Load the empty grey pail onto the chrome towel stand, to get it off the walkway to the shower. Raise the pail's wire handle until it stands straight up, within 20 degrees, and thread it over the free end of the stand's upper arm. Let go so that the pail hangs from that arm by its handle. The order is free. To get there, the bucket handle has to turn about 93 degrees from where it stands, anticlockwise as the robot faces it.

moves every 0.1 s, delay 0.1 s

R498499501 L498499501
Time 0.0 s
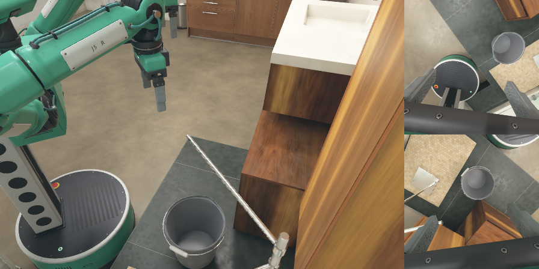C541 R471598398500600500457500590110e405565338 L470594501500600500544500410110e389554544

R496504503500499500500
R492513506499497500500
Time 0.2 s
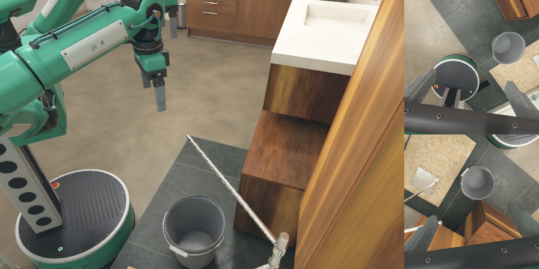C541 R471598398500600500457500590110e405565338 L470594501499600500543500410110e389554544

R488526509499493499500
R485539512499489499500
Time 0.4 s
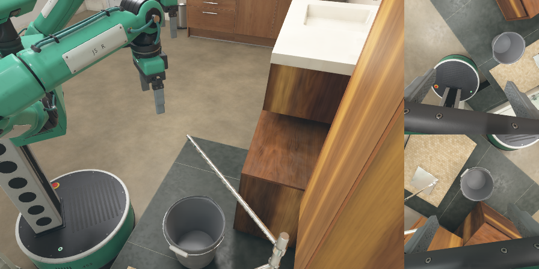C541 R469602400500600499454501589110e405566337 L470594501499600500543500410110e389554544

R483550510498485499500
R485558505498481498500
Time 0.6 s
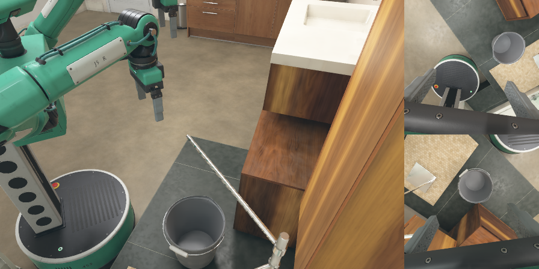C541 R466612402501600498446503584110e406570334 L470594501499600500543500410110e389554545

R489561499498479498500
R493562494498477498500
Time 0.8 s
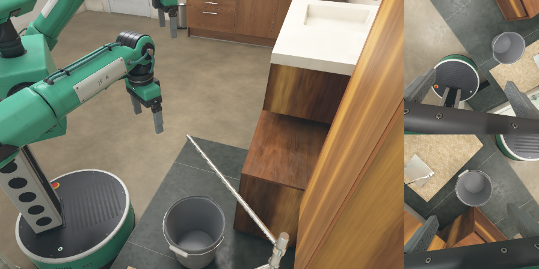C541 R464625403503600497434505575110e408577330 L470594501499600500543500410110e389554544

R497563489498475497500e506555481
R500562487498473496495e493534486
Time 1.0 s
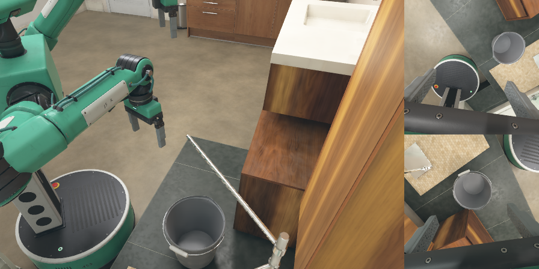C541 R463639401506600496422507562110e411589326 L470594501499600500543500410110e389554544

R502560485498472496500e483506492
R504560483498472495493e481492496 L498499501
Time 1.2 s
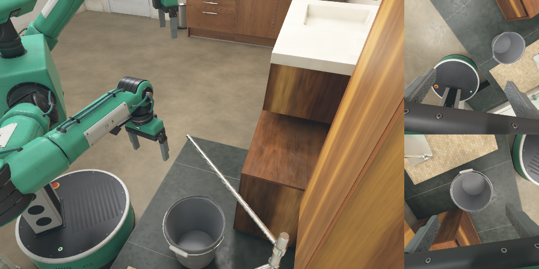C541 R464653398509599496411510544105e409598323 L470594501499600500543500410110e389554545

R506560482498471495500e487491498
R508560482499470495491
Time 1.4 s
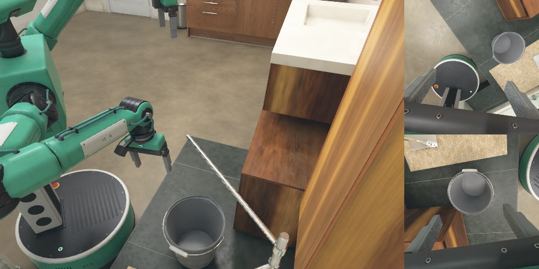C541 R465666395513599497404514524098e405596322 L470594501499600500544500410110e389554545

R510560482500470495500
R511559482500471494491 L498499501
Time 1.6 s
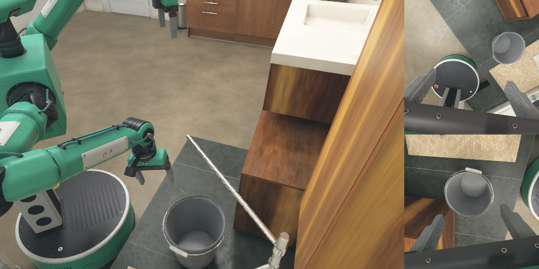C541 R467679391517599500401517501089e404595321 L470594501499600500543500410110e389554544

R511559483500471494500
R511560484501471495492 L498499501
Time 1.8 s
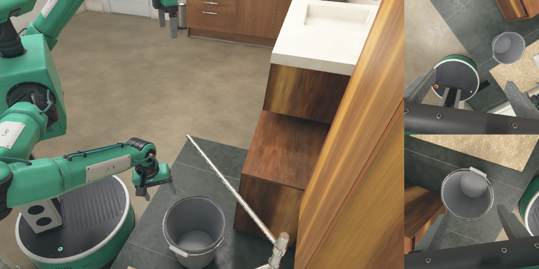C541 R470692388520598505404520480080e405596322 L470594501499600500543500410110e389554545

R511561486502472495500
R511561487502472495494
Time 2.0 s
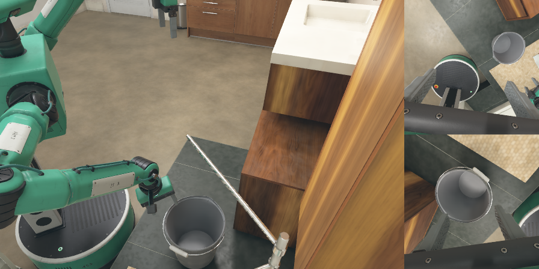C541 R472706385521597510412523460072e408599322 L470594501499600500543500410110e389554545

R512561489502474495500
R512561490502475496500
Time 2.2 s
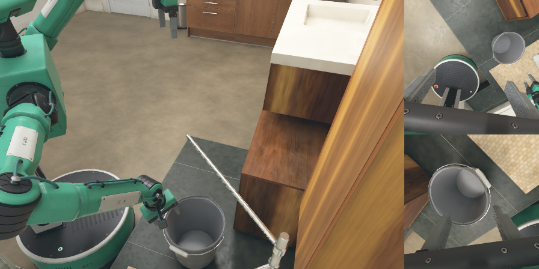C541 R474719383521596517423527442066e412604322 L470594501499600500543500410110e389554545

R511562492502477496500
R510562494502479497500
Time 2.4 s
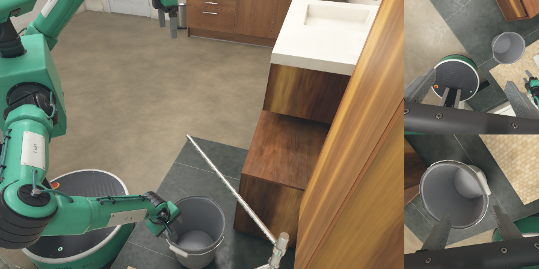C541 R477733381519596522435529430066e416613322 L470594501499600500543500410110e389554545

R509559496502482497500
R508552498502486498497
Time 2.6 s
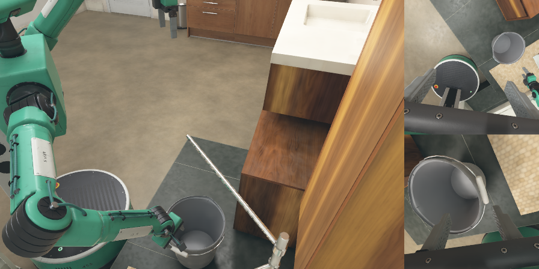C541 R479747380517595527447532421066e419624323 L470594501499600500543500410110e389554545

R505542499501490498497
R504530500500493498497
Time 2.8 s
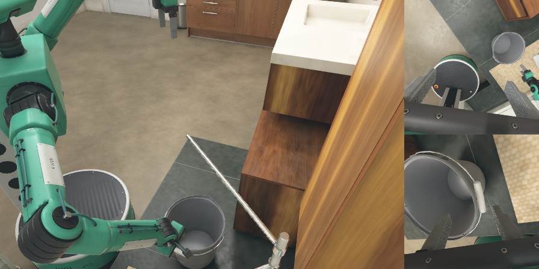C541 R480758380515594530456534417063e422634325 L470594501499600500543500410110e389554545

R502518500500496499500
hold
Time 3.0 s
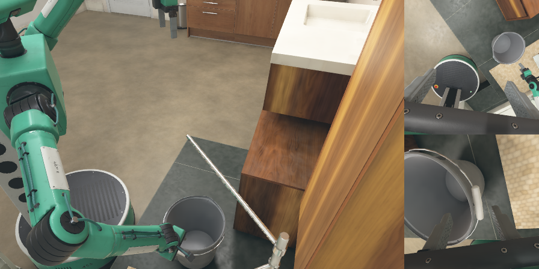C541 R481764380515594531460534415063e423641327 L470594501499600500543500410110e389554545

hold
hold
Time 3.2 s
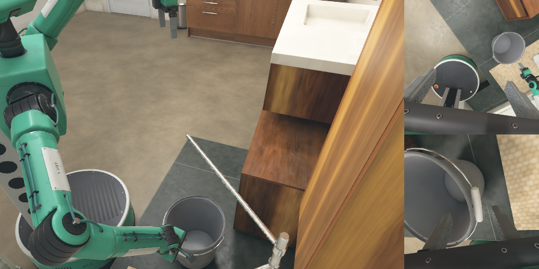C541 R481765380514594531460535415063e423643327 L470594501499600500543500410110e389554545

hold
hold
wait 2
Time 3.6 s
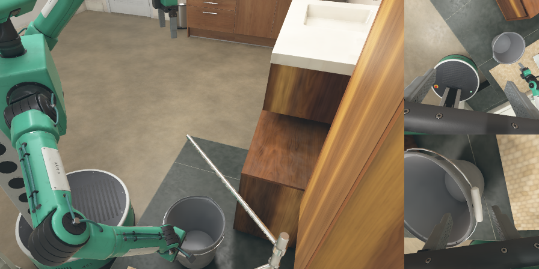C541 R481764380515594531460534415063e423642327 L470594501499600500543500410110e389554545

R499497500
hold
hold
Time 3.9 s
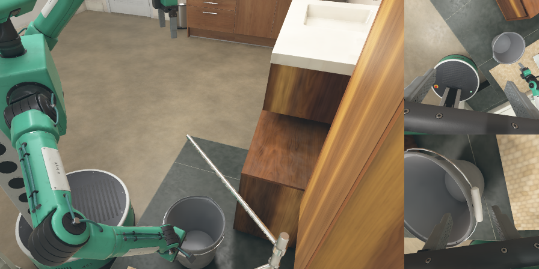C541 R481764380515594531460534415063e423642327 L470594501499600500543500410110e389554545

R500501502
R502509505
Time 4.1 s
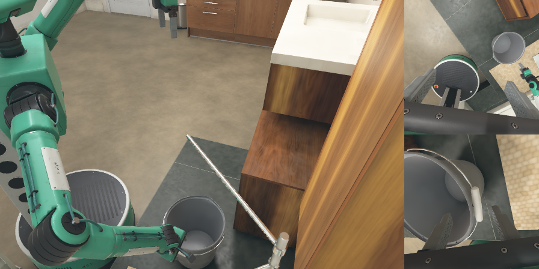C541 R481764380515594531460534415063e423642327 L470594501499600500543500410110e389554545

R505519508
R507530511
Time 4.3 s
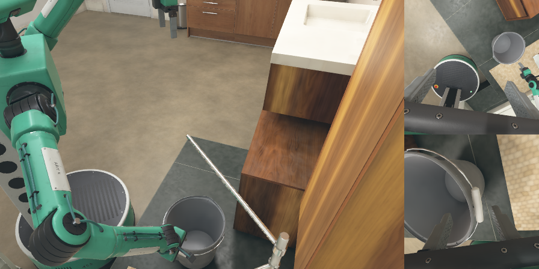C541 R482766381514594531460534415063e423644328 L470594501499600500543500410110e389554545

R507538513500501500500
R506537513e508537519
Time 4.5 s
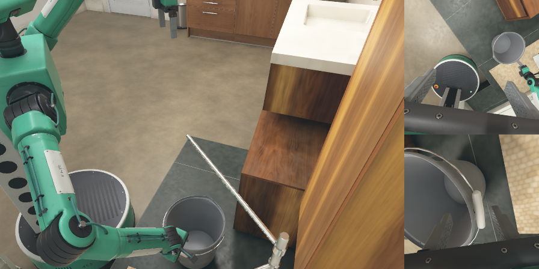C541 R483772383514594531460534415063e424651330 L470594501499600500543500410110e389554545

R505533511
R505525509
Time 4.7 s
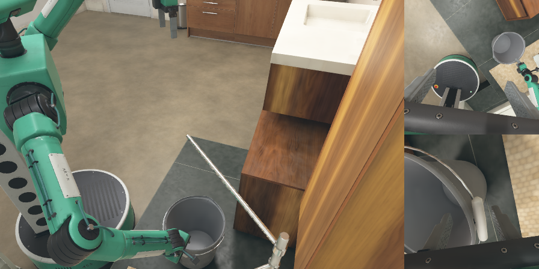C541 R484781386514594531459534415063e425659334 L470594501499600500543500410110e389554545

R503520508
R505510510
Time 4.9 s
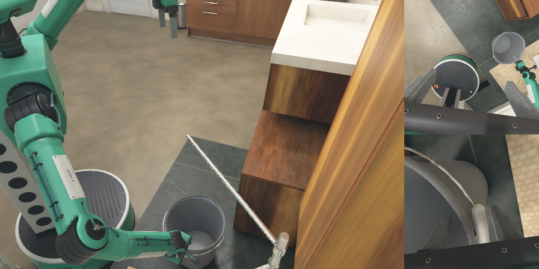C541 R486787388514594531459534415063e426665338 L470594501499600500543500410110e389554545

R506502512
R504492509
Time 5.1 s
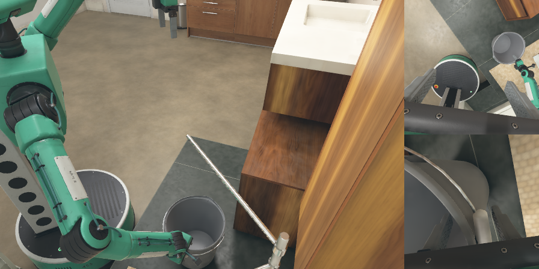C541 R487790390514594531460534415063e427668340 L470594501499600500543500410110e389554545

R501485504499500500500
R500480502497500501500
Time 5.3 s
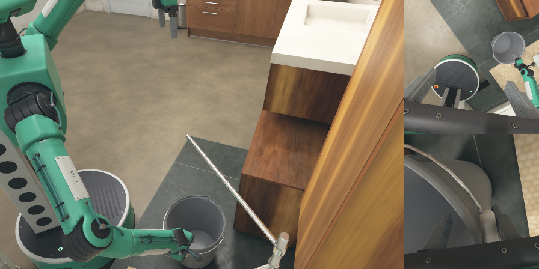C541 R488789393514594531460534415063e427668340 L470594501499600500543500410110e389554545

R500480503496500502500
R502480504495500502500
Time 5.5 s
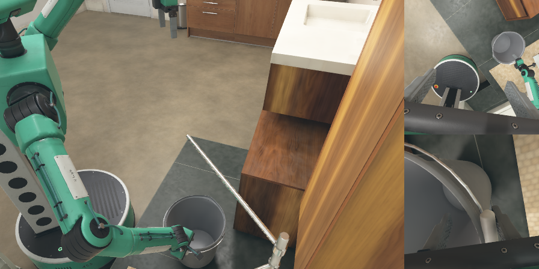C541 R488785393514595529459532415063e428665339 L470594501499600500543500410110e389554545

R501480505494500503500
R502478507493500504500
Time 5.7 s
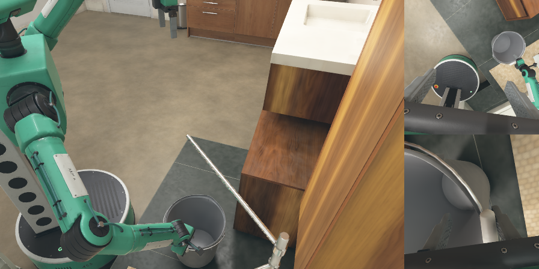C541 R488781393512596526459529414063e429662338 L470594501499600500543500410110e389554545

R503476509494500504500
R504472511
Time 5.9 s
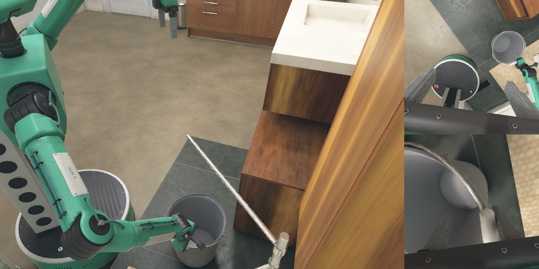C541 R489777394510597521458523412063e430660338 L470594501499600500543500410110e389554545

R506468513500500500500
R508466517501500499500
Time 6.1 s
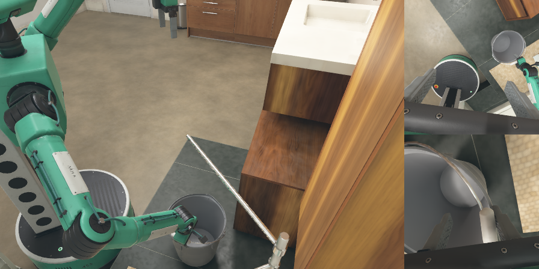C541 R490771397508598518458520412063e431658338 L470594501499600500543500410110e389554545

R510465522502500499500
R512467527502499499500
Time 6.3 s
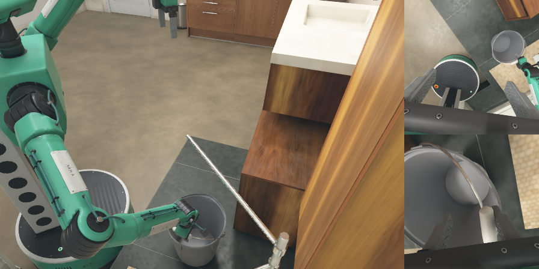C541 R491764400509598519458521412063e432656337 L470594501499600500543500410110e389554545

R513470529502499499484
R515475531502500499500
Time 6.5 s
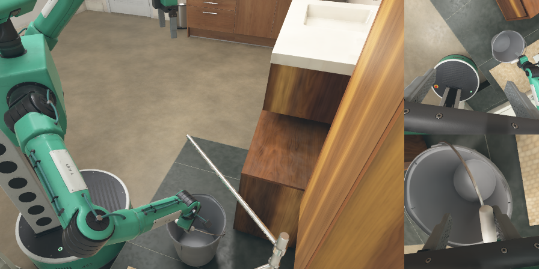C541 R494757406510597520458522412063e433655338 L470594501499600500543500410110e389554545

R515480532503500499478
R512488527502500499500e513507514
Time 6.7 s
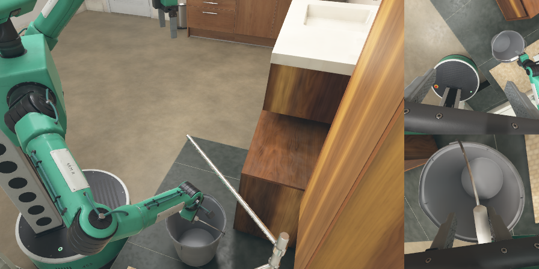C541 R497752412510597521458524412047e435655340 L470594501499600500543500410110e389554545

R509495520
R505498511
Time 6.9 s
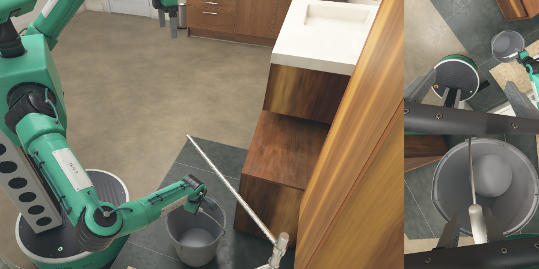C541 R500749418511597523459526413035e437657342 L470594501499600500543500410110e389554545

hold
hold
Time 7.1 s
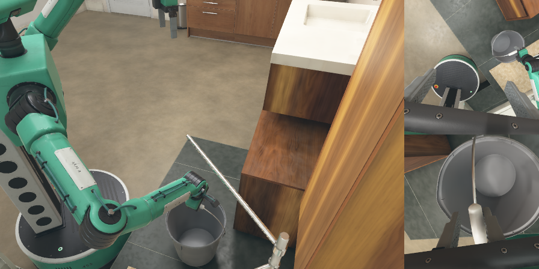C541 R501749421511597523458526413035e439658344 L470594501499600500543500410110e389554545

R499499500500500500465
hold
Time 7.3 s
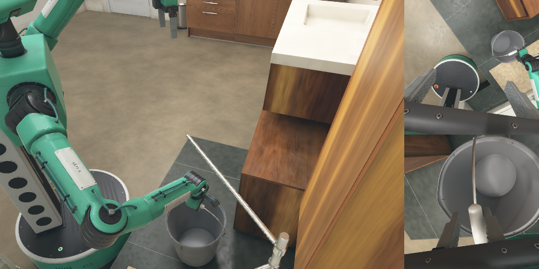C541 R501749421511597523458526413035e439658344 L470594501499600500543500410110e389554545

hold
hold
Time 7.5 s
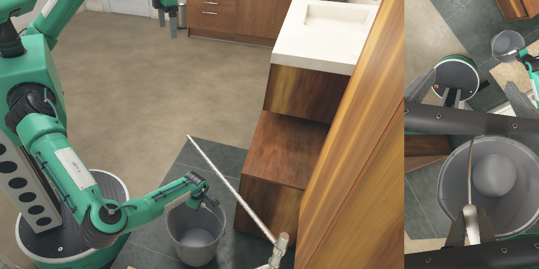C541 R501749421511597523458525413019e439658344 L470594501499600500543500410110e389554545

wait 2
R499490500
R499481498
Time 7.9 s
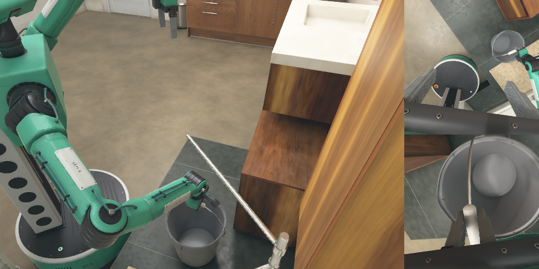C541 R501749421511597523458525413019e439658344 L470594501499600500543500410110e389554545

R498470495500501500500
R496462490500503500500
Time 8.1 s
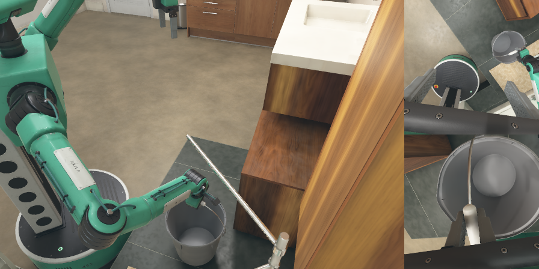C541 R501745420511597523458525413019e438656343 L470594501499600500543500410110e389554545

R492457478500507500500
R489456467500510500500
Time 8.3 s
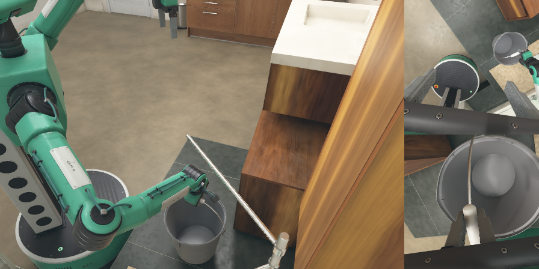C541 R500736418511597523455525414019e437652340 L470594501499600500543500410110e389554545

R485458459500514500500
R482461455500517500500
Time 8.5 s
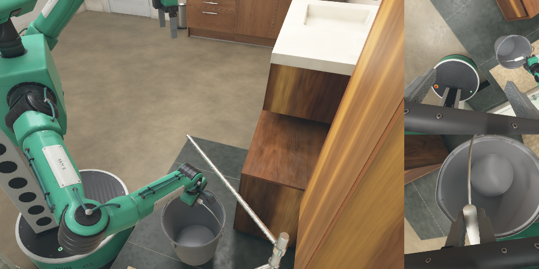C541 R498727409513597522448526419019e433644334 L470594501499600500543500410110e389554545

R480462454500519500500
R479461455499521500500
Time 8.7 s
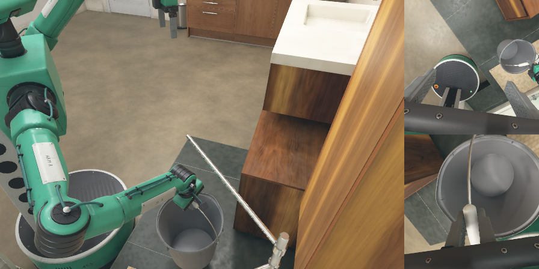C541 R495720399517597520437526427019e426634328 L470594501499600500543500410110e389554545

R477460457499522500500
R477458459499524500500
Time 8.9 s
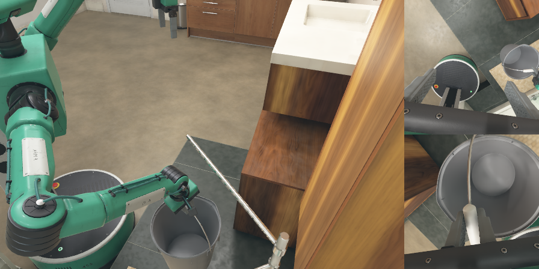C541 R490711390520597517426526438019e419622323 L470594501499600500543500410110e389554545

R477455462500525500500e460454492
R477452466500526500500
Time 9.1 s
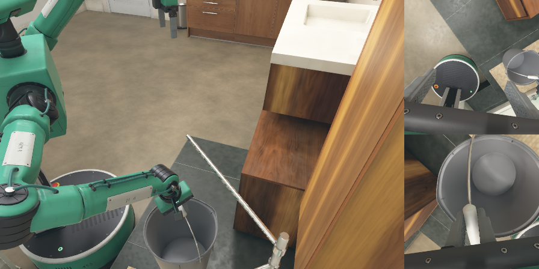C541 R486703381522597513416526453019e411610321 L470594501499600500543500410110e389554545

R478450470500527500500
R479449475499526500500
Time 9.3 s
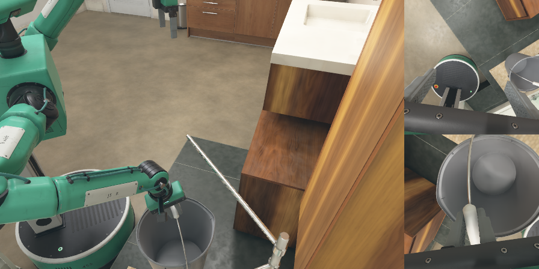C541 R481693373525597508408526471019e402601319 L470594501499600500543500410110e389554545

R480447480499526500500
R482444485500527500500
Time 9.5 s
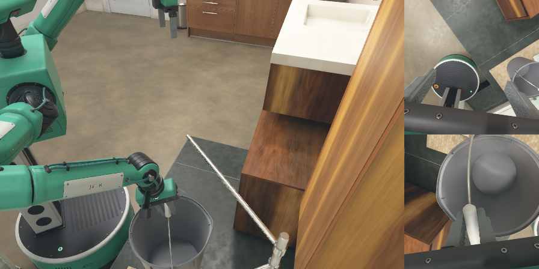C541 R477682368526597503404526490019e393593319 L470594501499600500543500410110e389554545

R484443492500527500500
R486441499500527500500
